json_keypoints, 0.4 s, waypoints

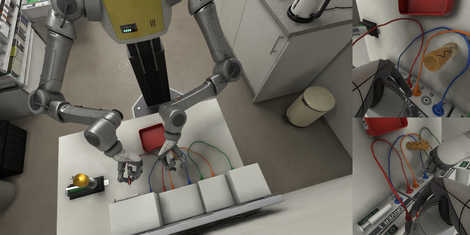R 713 -182 1049, 72 -30 -62, 2 91 -42, 1, tips 18 38 122, 19 61 124, 7 48 69, -11 46 61. L 706 13 998, 80 29 -52, 0 88 48, 9, tips 17 -33 122, 18 -70 124, 7 -47 79, -11 -43 71. Base. Camera 870 1 1811, -44 7 -90, 25 97 -5
{"right": {"points": [626.0, -145.8, 1123.6, 712.8, -191.9, 1053.9, 713.2, -172.8, 1045.0], "thumb": [17.6, 37.6, 121.8], "index": [18.9, 61.3, 124.1], "middle": [7.2, 48.4, 68.7], "ring": [-10.8, 46.0, 60.9]}, "left": {"points": [609.2, -21.6, 1060.7, 705.5, 25.6, 1005.0, 705.5, 0.0, 991.0], "thumb": [16.7, -32.7, 122.4], "index": [17.9, -69.5, 123.8], "middle": [6.8, -46.6, 79.5], "ring": [-10.8, -43.3, 71.0]}, "base": [0.0, 0.0, 0.000]}

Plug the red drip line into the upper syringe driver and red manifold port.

{"right": {"points": [652.9, -101.8, 1104.2, 739.1, -148.3, 1034.2, 739.7, -130.0, 1025.7], "thumb": [17.6, 42.6, 119.8], "index": [19.8, 55.6, 121.5], "middle": [7.2, 48.7, 68.7], "ring": [-10.8, 46.6, 60.3]}, "left": {"points": [600.6, 6.6, 1081.9, 695.9, 55.0, 1025.4, 695.9, 29.4, 1011.2], "thumb": [16.6, -32.9, 122.4], "index": [18.1, -69.5, 124.2], "middle": [6.8, -46.8, 80.0], "ring": [-10.8, -43.3, 71.3]}}
